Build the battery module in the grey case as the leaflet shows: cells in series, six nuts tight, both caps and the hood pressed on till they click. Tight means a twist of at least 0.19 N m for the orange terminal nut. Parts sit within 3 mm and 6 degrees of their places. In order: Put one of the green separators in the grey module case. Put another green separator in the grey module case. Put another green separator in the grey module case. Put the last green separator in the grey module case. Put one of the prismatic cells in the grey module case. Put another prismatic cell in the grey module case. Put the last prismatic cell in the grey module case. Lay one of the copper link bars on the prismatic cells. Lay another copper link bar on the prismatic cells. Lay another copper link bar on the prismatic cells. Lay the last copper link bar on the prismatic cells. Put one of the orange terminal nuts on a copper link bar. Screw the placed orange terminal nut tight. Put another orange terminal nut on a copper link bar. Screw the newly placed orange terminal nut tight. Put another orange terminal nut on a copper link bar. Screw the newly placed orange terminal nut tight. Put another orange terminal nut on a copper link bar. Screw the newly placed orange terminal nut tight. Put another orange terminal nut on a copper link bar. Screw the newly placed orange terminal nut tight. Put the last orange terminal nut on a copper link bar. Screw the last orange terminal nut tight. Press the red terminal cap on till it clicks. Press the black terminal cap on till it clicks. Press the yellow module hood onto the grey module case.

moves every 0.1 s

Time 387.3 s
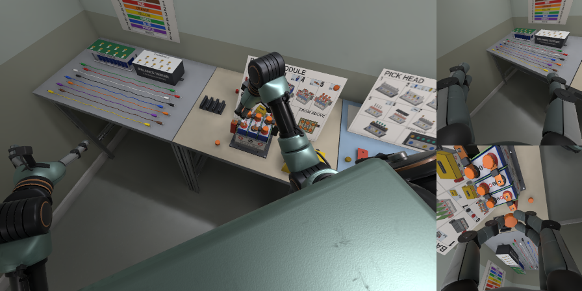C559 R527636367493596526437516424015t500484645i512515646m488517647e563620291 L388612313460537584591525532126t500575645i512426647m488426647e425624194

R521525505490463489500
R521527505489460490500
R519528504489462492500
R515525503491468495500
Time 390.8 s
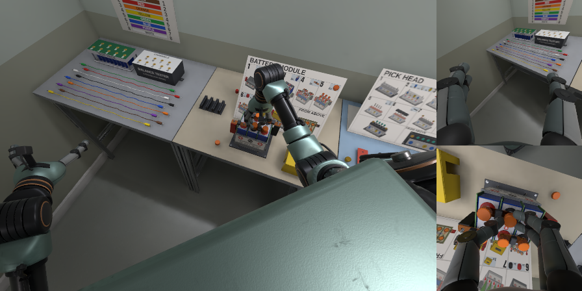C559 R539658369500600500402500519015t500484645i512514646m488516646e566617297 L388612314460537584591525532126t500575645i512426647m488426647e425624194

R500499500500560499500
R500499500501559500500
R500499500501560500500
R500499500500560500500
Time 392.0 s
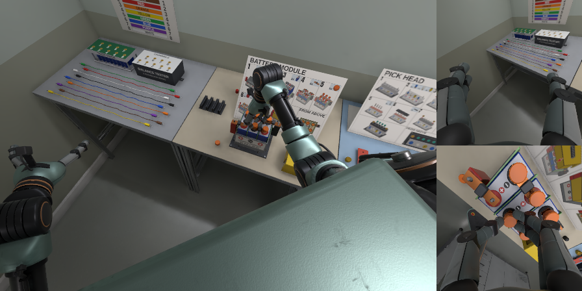C559 R538658369500600500593500537015t500483645i512514646m488516646e565617296 L388612313460537584591525532126t500575645i512426647m488426647e425624193

R501498499500559500500
R501498499501559500500
R500498499501559500500
R500498499500559500500
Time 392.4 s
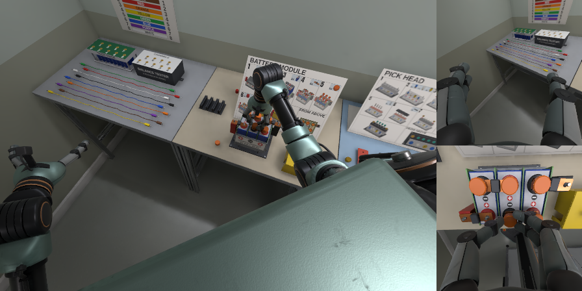C559 R538658369500600500589500454015t500483645i512514646m488516646e565617296 L388612313460537584591525532126t500575645i512426647m488426647e425624193

R500498499500559500500i500496499m500493498
R500498499500525500500t500504499i500498499m500497499
R499498499500481500500t500499500i500501500m500501500
R499497498500450500500t500498500i500501500m500502500
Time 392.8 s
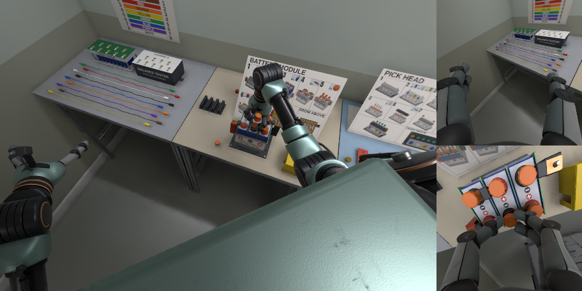C559 R538658369500600500582500443018t500482646i512516647m488517647e565617296 L388612313460537584591525532126t500575645i512426647m488426647e424624193

R500495498500441500500t500497500i500502500m500503500
R500496498500440500500t500497500i500503500m500503500
R500498499500441500500
R500499498500441501500i500503500
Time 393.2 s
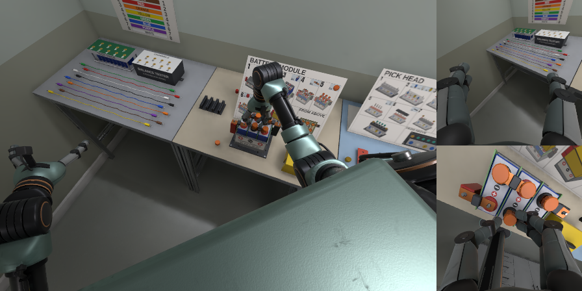C559 R538657369500600500596500527024t500479646i512519647m488520647e565617296 L388612313460537584591525532126t500575645i512426647m488426647e425624193

R501499498500441501500i500502500
R502499498500442500500
R501499498500440500500i500501500
R501499498500441500500
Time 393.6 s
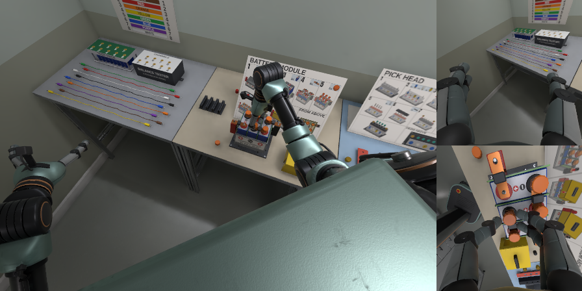C559 R538657369500600500544500590025t500479646i512520647m488520647e565617296 L388612313460537584591525532126t500575645i512426647m488426647e424624193

R501499499500441500500
R501499499500441500500
R501499499500441500500
R501499499500441500500
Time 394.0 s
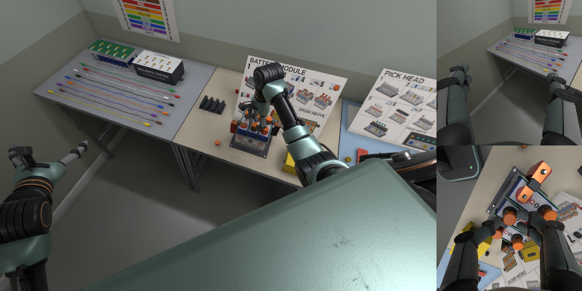C559 R538657369500600500461500592025t500479646i512520647m488520647e566617296 L388612313460537584591525532126t500575645i512426647m488426647e425624193

R501499499500441501500
R501499500500440501500
R501499500500441500500
R500499500500441500500
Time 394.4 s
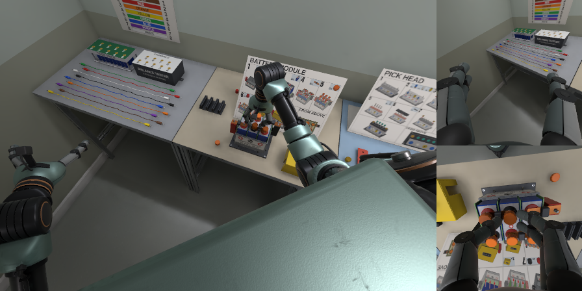C559 R539657369500600500405500532025t500479646i512520647m488520647e566617296 L388612313460537584591525532126t500575645i512426647m488426647e424624193

R500499499500441500500
R500499500500440500500
R500499500500441500500
R500499500500440500500
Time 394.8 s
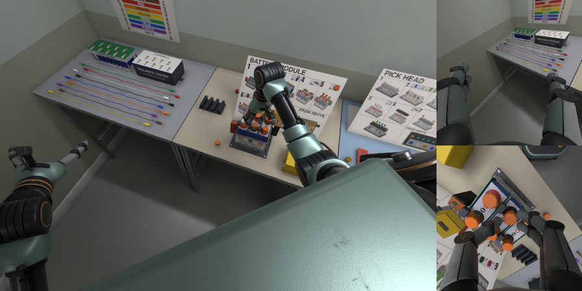C559 R539657369500600500414500449025t500479646i512520647m488520647e566617297 L388612313460537584591525532126t500575645i512426647m488426647e425624193

R500500499500441500500
R499500499500442500500
R499501499500440500500t500506500i500495500m500494500
R499500499500441501500
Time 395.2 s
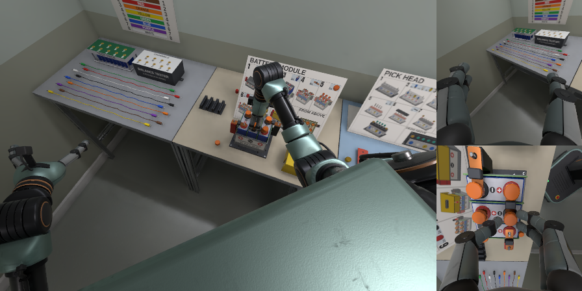C559 R538658369500600499482499402020t500481646i512519647m488518647e565617297 L388612313460537584591525532126t500575645i512426647m488426647e425624193

R500500499500451501500t500506500i500495500
R500499499501474500500t500502500i500499500m500499500
Rt500505498i500497499m500497499
R501500499500499500500t500508496i500494497m500493497
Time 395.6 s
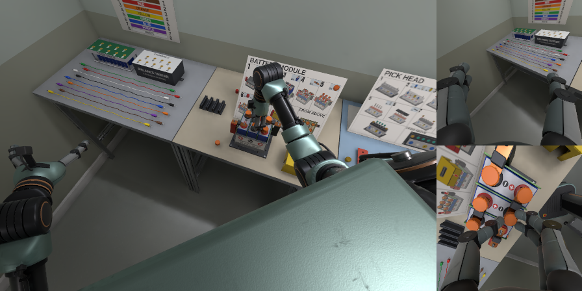C559 R538658369500600500516500401016t500483646i512517647m488516647e565617296 L388612313460537584591525532126t500575645i512426647m488426647e425624193

R501500499t500511496i500492497m500492497
Rt500510496m500492497
R501499499500511500500
R501499499500533500500
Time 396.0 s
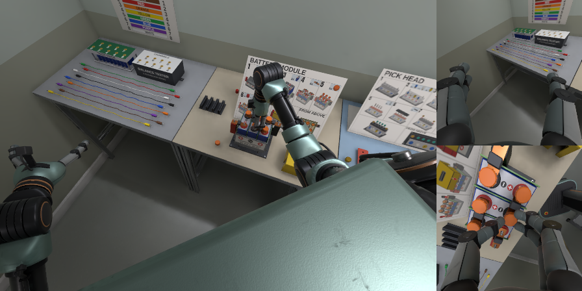C559 R538658369500600500504500400015t500484645i512516646m488516647e565617297 L388612313460537584591525532126t500575645i512426647m488426647e425624193

R501499499500551500500
R501499499500558500500t500508496i500494498m500493497
R501499498500559500500t500509496i500493498m500492497
R501499498500559500500
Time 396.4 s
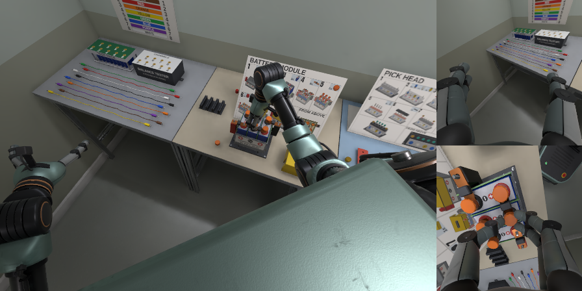C559 R538658369500600500430500429015t500484645i512516646m488515646e566617296 L388612313460537584591525532126t500575645i512426647m488426647e424624193

R501499498500560500500
R500499498500560499500
R500499498500559499500
R500499498500560500500
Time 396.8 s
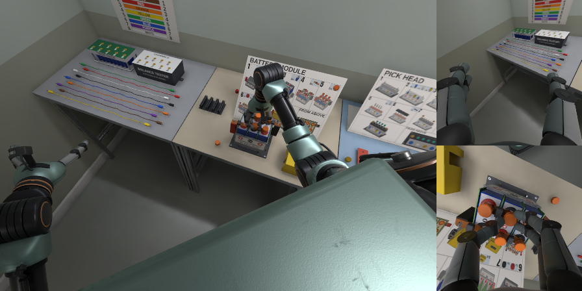C559 R539658369500600500400500506015t500484645i512516646m488515646e565617296 L388612313460537584591525532126t500575645i512426647m488426647e424624193

R500499499500559500500
R499499499500560500500t500508497i500494498m500494498
R499499499501559500500t500509497m500493498
R499499499501560500500
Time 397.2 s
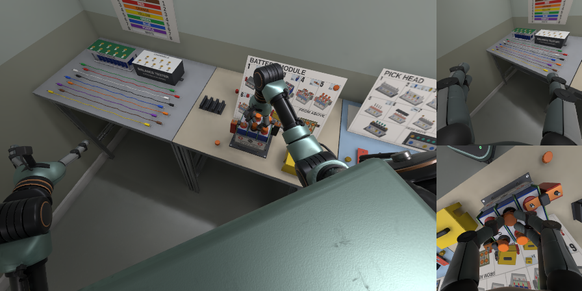C559 R538658369500600500439500579015t500483645i512516646m488515646e565617296 L388612313460537584591525532126t500575645i512426647m488426647e424624193

R499499499500559500500
R499499499500560500500t500510496
R499499500500560500500
R499499500500560500500
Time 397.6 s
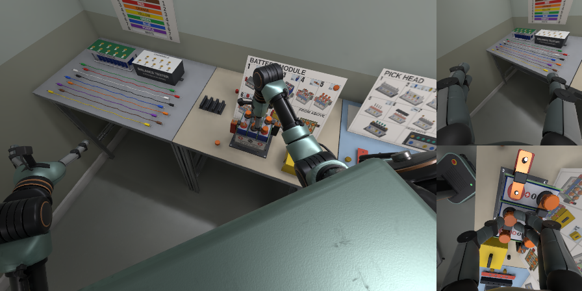C559 R538658369500600500520500598015t500483645i512515646m488515646e565617296 L388612314460537584591525532126t500575645i512426647m488426647e424624194

R500499500501560500500
R500499500501559500500
R500499500500559500500
R500499501500559500500
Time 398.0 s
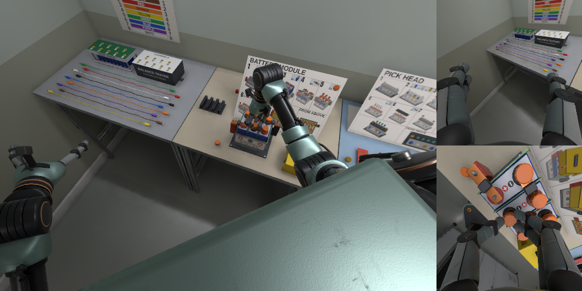C559 R538658369500600500587500549015t500484645i512515646m488515647e565617296 L388612314460537584591525532126t500575645i512426647m488426647e425624194

R500499501500558500500
R500499500500560500500
R501499500500561500500
R501499501500559499500
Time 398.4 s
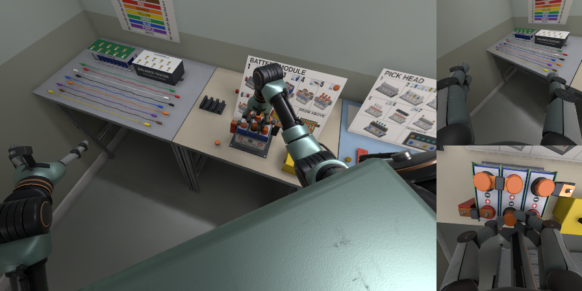C559 R538658369500600500594500466015t500484645i512515646m488515647e565617296 L388612313460537584591525532126t500575645i512426647m488426647e425624193

R501499500500559499500
R501499500501548500500t500507498i500496499m500495498
R501498500501507500500t500502500i500499500m500498500
R500498499500465500500t500499500i500501500m500501500
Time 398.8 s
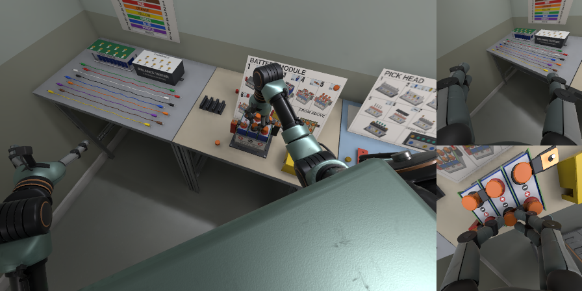C559 R538658369500600500575500434016t500483646i512516647m488516647e565617296 L388612313460537584591525532126t500575645i512426647m488426647e425624193

R500497499500445500500t500498500i500502500m500502500
R501497499500440500500t500496499i500503499m500503499
R501497498500440500500m500503500
R500498498500440500500i500502500m500502500
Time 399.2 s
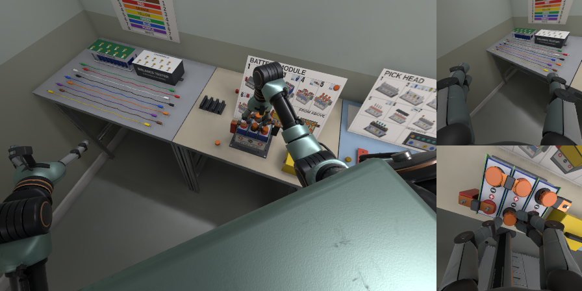C559 R538657369500600500599500513023t500480645i512519646m488519647e565617296 L388612313460537584591525532126t500575645i512426647m488426647e425624193

R500499498500441500500t500499500m500502500
R500499498500441500500t500499501
R501499498500440500500
R501499498500441500500i500501500
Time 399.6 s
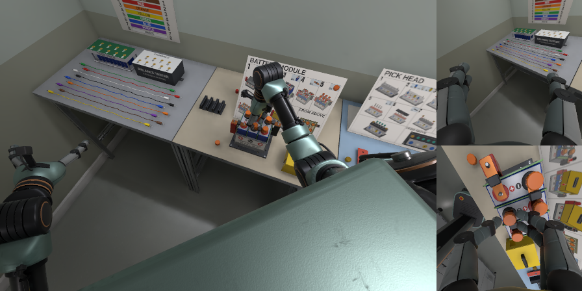C559 R538657369500600500555500584025t500478646i512520646m488520647e565617296 L388612313460537584591525532126t500575645i512426647m488426647e425624193

R501499498500440500500
R501499498500442500500
R501499499500441500500
R501499499500441500500
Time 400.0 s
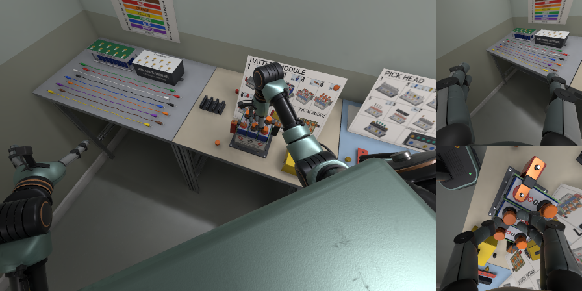C559 R538657369500600500473500596026t500478646i512521646m488521647e566617296 L388612313460537584591525532126t500575645i512426647m488426647e425624193

R501499499500440500500
R501499499500441500500
R501499500500441500500
R501499500500440500500
